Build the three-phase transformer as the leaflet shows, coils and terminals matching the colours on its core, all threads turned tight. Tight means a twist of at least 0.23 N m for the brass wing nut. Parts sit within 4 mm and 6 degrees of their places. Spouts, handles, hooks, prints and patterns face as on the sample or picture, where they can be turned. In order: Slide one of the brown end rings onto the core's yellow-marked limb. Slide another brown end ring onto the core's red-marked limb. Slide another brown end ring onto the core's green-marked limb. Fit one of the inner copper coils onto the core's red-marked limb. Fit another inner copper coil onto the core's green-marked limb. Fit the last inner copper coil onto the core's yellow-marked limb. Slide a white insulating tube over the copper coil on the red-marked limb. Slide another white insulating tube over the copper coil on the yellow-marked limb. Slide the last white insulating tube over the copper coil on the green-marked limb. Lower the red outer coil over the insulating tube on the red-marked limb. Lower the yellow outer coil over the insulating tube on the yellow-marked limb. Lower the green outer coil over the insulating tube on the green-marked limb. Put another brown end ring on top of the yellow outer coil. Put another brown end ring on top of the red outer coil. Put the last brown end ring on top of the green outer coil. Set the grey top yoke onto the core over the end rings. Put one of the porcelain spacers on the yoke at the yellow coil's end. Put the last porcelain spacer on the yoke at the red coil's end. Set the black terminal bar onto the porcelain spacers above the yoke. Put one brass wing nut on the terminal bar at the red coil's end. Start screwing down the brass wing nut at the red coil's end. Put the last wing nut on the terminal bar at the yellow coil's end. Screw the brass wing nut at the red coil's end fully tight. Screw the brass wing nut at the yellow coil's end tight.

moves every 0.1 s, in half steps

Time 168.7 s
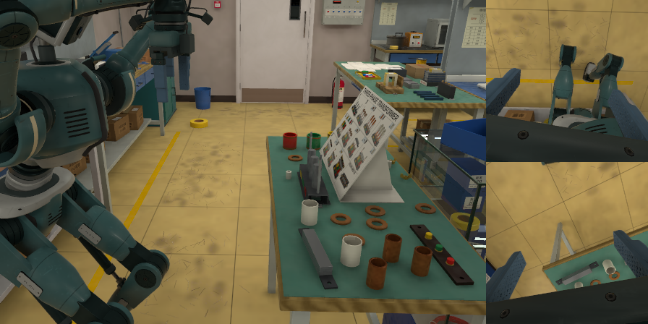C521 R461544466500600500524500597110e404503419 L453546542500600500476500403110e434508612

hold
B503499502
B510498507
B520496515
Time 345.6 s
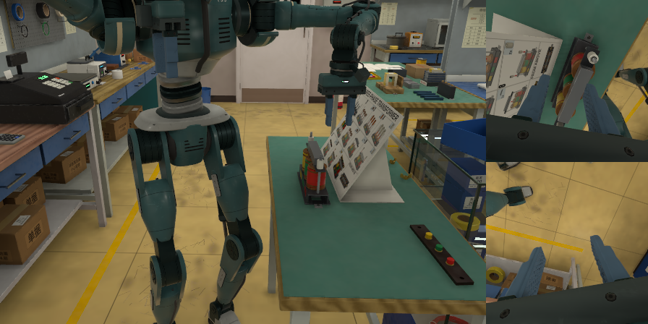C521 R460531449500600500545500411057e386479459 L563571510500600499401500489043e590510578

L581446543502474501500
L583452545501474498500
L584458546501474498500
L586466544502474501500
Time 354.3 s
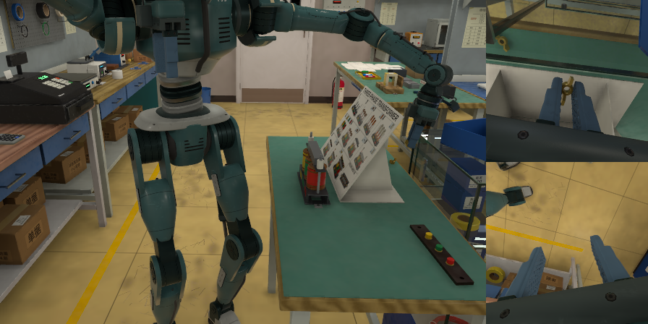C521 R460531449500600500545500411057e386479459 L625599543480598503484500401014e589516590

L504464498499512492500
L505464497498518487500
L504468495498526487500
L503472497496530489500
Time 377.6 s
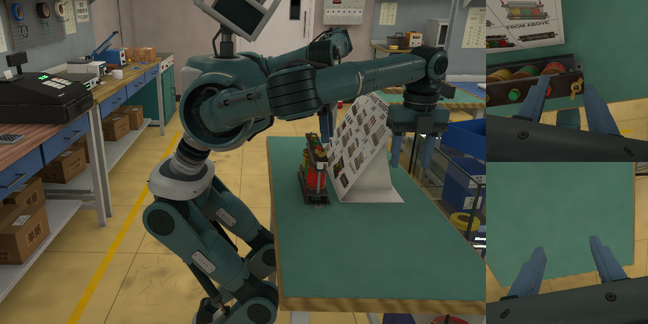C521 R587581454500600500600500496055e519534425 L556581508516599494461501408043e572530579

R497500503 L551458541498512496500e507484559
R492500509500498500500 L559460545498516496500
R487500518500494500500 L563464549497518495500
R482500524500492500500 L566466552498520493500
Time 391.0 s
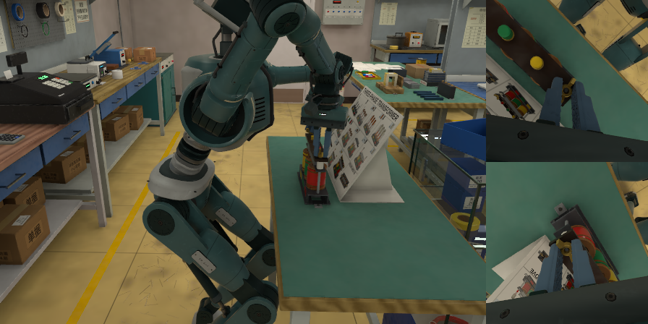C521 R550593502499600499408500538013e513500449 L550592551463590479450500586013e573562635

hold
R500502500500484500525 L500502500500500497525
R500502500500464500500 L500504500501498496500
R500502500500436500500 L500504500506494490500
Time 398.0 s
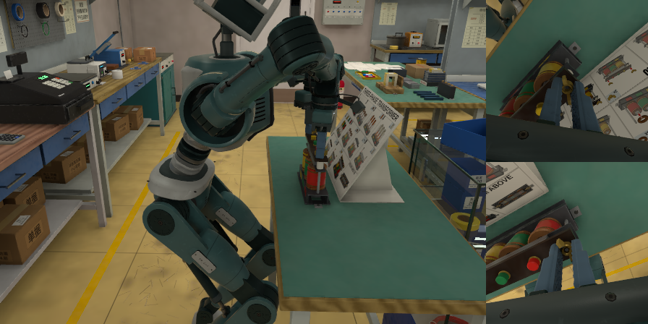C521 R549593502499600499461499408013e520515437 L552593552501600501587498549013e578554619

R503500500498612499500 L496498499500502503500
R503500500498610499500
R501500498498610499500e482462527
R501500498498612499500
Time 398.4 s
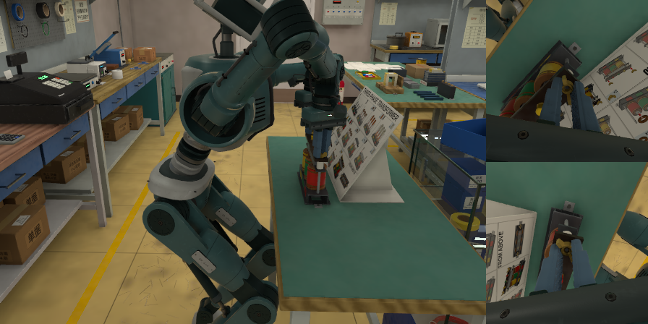C521 R549593502499600500406499467013e517508442 L552593552501600501587499549013e578554619

R501500498497608500500
R500500497497590500500
R500500497497566500500
R500500497498536499500
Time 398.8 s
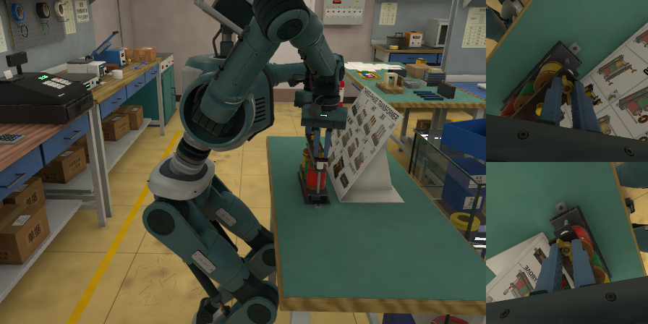C521 R550593502499600500406499533013e514502447 L552593552501600501587499549013e578554619

R500498497498512499500
hold
hold
R500500497497482500525 L497498500499486502525
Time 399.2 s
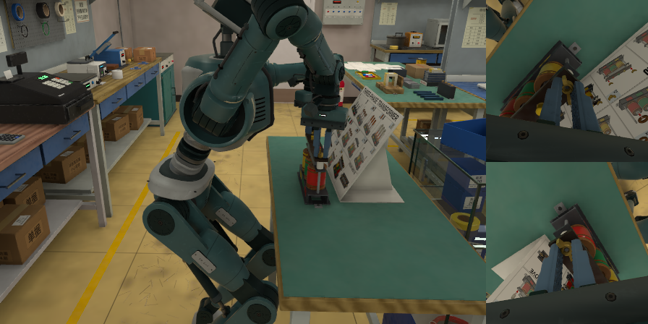C521 R550593502500600500408500539013e513501448 L552593552501600501587499549013e578554619

R498500499497462500500 L497500500499466502500
R498500499500438500500 L500500500502448501500
R500500500500418500500 L500500500502434501500e497484503
R500500500500402500500 L500500500500414500500
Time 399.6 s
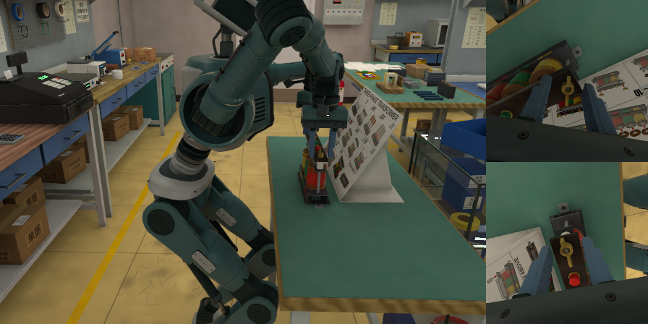C521 R549593502499600499400499496038e515506444 L551592552500600501564499577038e578552619

R500500500500394500500e515530476 L502500501500398500500
R500500500500392500500 L500500500502392501500
R500500500500390500500 L500500500503390500500e495472503
R500500500500390500500 L500500500501390498500
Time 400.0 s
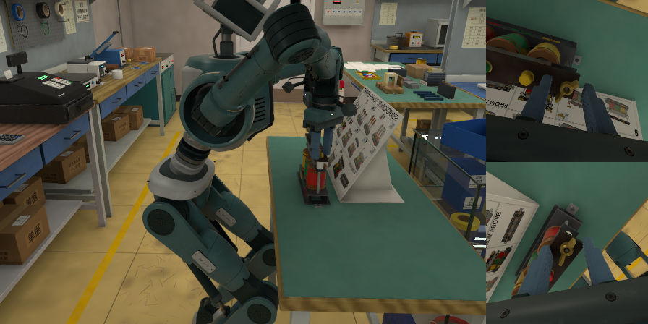C521 R549593502500600499435499424038e519513439 L551593552500600501489499599038e577547621

R501500498500390500500e511528483 L501498498501390498500
R500500500500390500500 L500500500500390500500
R500502500500390500500 L500500500500390500500e492472506
R500500500500390500500 L500500500502390501500
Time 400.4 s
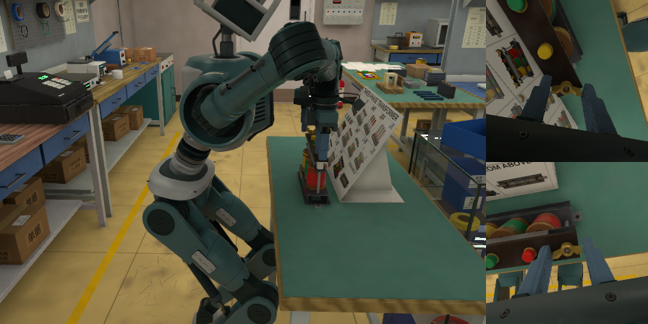C521 R550593502501600499512499401038e521519435 L551592552501600501419500559038e575541622

R500500500500390500500e511524491 L500500500502394501500
R502500501500390500500 L500500500501408498500
R500500500500390500500 L500500500501426498500
R500500500499390502500e509524492 L500500500500458500500
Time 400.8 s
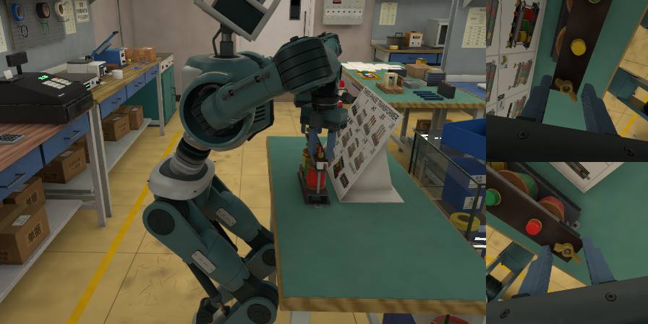C521 R550593502501600499582499442038e524525433 L551592552501600502400501493038e574537622

R500500500499390502500 L500500500500486500470
R500500500500390500500e505520494 L500500500500498500500
R500500500502390501500
R500500500500390500500
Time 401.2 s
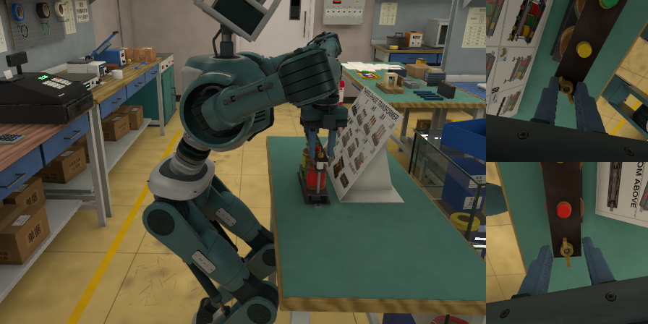C521 R550593502500600499597500522038e525530431 L551592552501600502401501486016e574537622

R502500501500392500500e508520497
R499500502500390500500
R499500502500390500500e507518498
R500500500500390500500 L499500502500500500495
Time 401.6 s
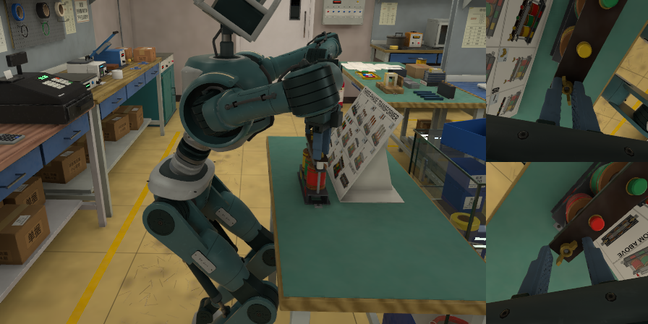C521 R550593502500600500549500587038e527535430 L551592552501600502401501487013e574537622

R500500500500390500500
R500500500499390502500e508516499
R500500500499392502500
R500500500500398500500
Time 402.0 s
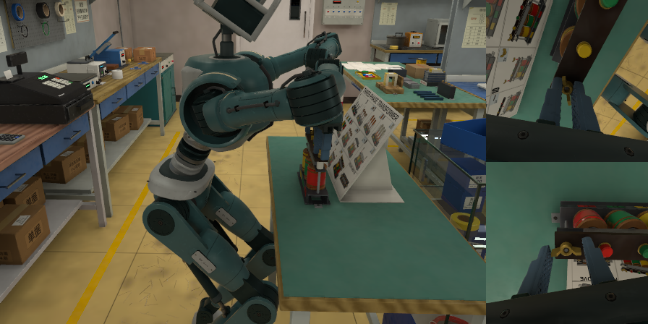C521 R550593502500600499469500595038e529539430 L551592552501600501401501486013e574537622

R500500500500410500500e504512498
R500500500500446500500
R500500500500482500500
hold
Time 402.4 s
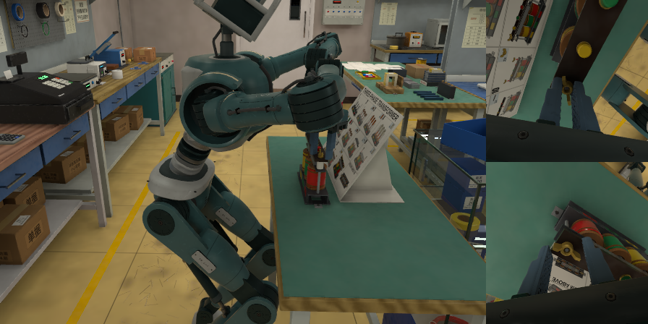C521 R550593502499600499432500574038e529541430 L551592552501600501401501486013e574537622

hold
R499500502500500500470
hold
hold
hold
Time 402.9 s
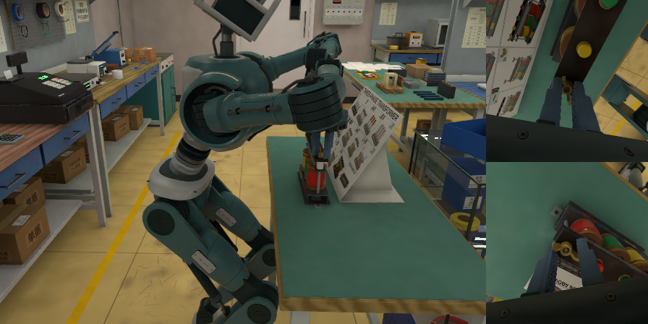C521 R550593502500600500432500573021e529541430 L551592552501600501401501486013e574537622

hold
hold
hold
R498500499500500500495
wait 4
R498500499500544500500 L499500502500540500500
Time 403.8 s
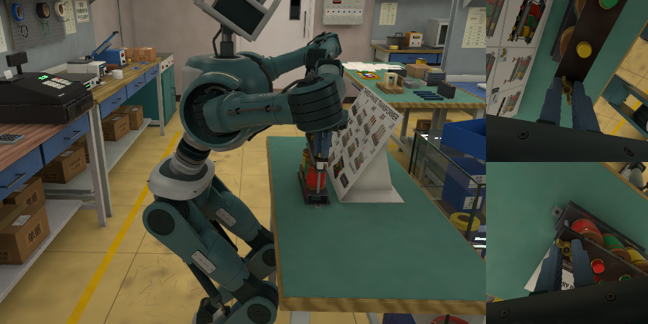C521 R550593502500600499432500573013e529541430 L551592552501600501401501486013e574537622

R498500499500590500500e494484500 L499500502500582500500e504516501
R497500500500608500500 L499500502500602500500
R497500500500608500500 L499500502499606502500
R497500500500608500500e492480501 L499500502499608502500
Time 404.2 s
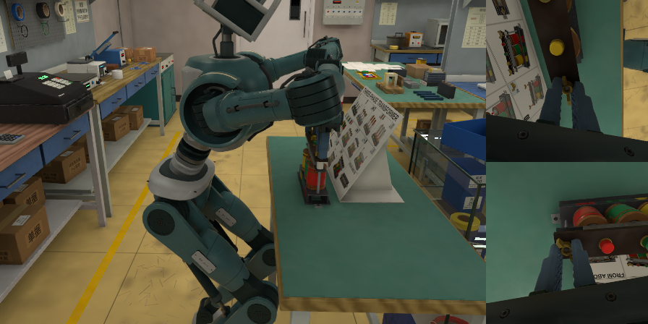C521 R550593502500600500499500600013e528538430 L551592552500600501416500554013e575541621

R499500502500610500500 L500500500499610502500
R499500502500612500500e493476505 L500500500499610502500e504520498
R497500503500612500500 L500500500497610500500
R497500503500610500500 L500500500497608500500
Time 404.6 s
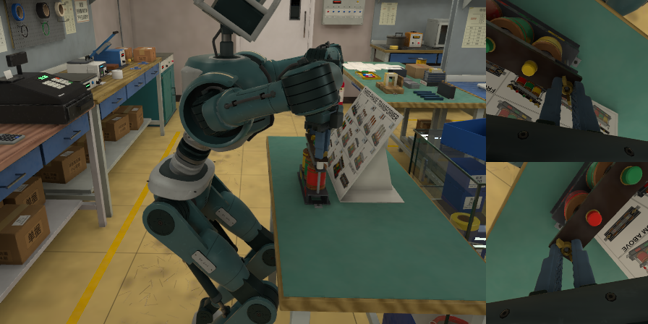C521 R550593501500600499574500567013e526533431 L551593552500600502483498599013e577546621

R499500504500610500500e494476508 L500500500497608500500
R499500504500610500500 L500500500497610500500
R499500504500610500500 L500500500497610500500e503518497
R500500503501610498500 L498500499499604502500
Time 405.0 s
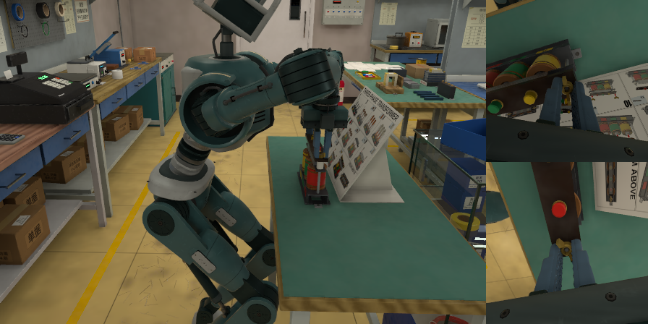C521 R550593501500600499600500491013e525528432 L551593552501600502561498579013e578551619

R502500504501612498500e492474509 L498500499497592503500e501508498
R502500504501612498500 L498500499497556503500
R502500504501612498500 L498500499499520502500
R503500503498612499500e491470513
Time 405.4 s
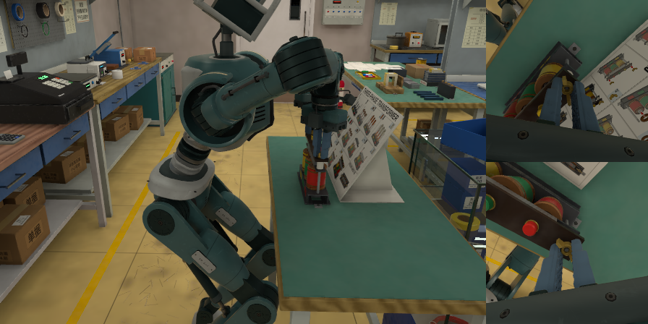C521 R549593501500600499560499420013e523524433 L551593552500600502589499545013e578552619

R503500503498610499500
R503500503500610497500
R503500503500612497500e489468517
R504500501498612499500
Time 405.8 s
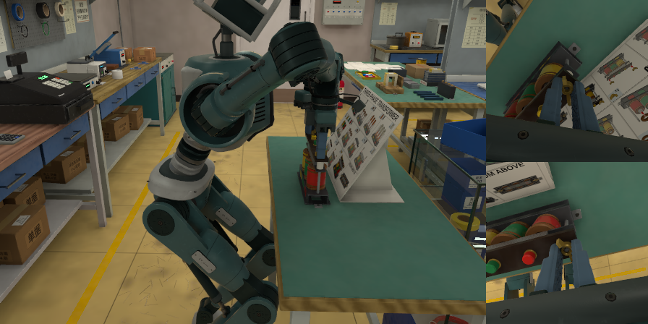C521 R549593502499600499482499402013e521517436 L551593552500600502589499545013e578553619

R503500500498612499500
R503500500498612499500e486466520
R503500500498612499500
R501500498498610499500
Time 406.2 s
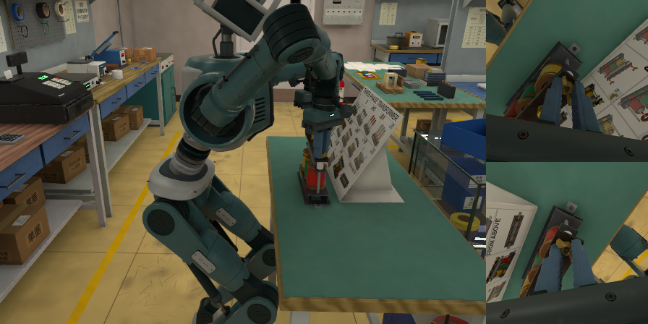C521 R549593502499600499415499448013e518511440 L551593552500600502589499545013e578553619

R501500498498610499500e482462530
R501500498498608499500
R501500498498600499500
R500500497498562499500
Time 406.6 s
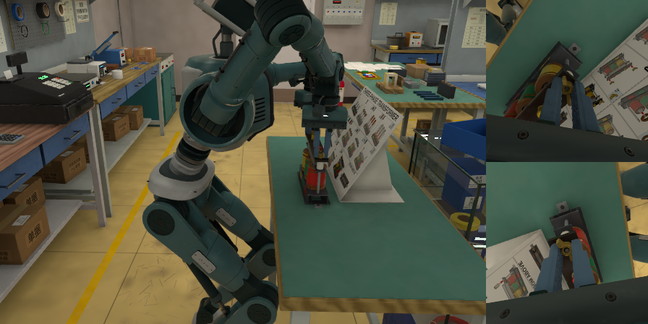C521 R550593502500600500403500524014e514504446 L551593552500600502589499545013e578552619

R500500497497524500500
hold
hold
R501500498499512502500
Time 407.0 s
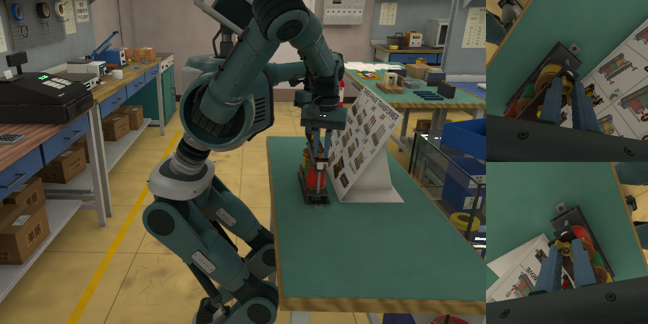C521 R550593502500600500405500532014e514503447 L551593552500600502589499545013e578552619

R501500498499520502500e493484518
R501500498498518499500
hold
hold
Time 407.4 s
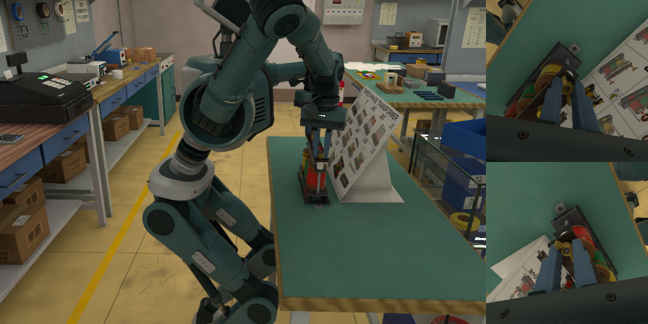C521 R550593502500600500407500537015e513501448 L551593552500600502589499545013e578553619

R501500498499506502523 L498500499499538502500
R501498498499500502500 L498500499499578502500e503514500
R498490496498494499500 L498500499499592502500
R495480493498486499500 L498500499497588503500
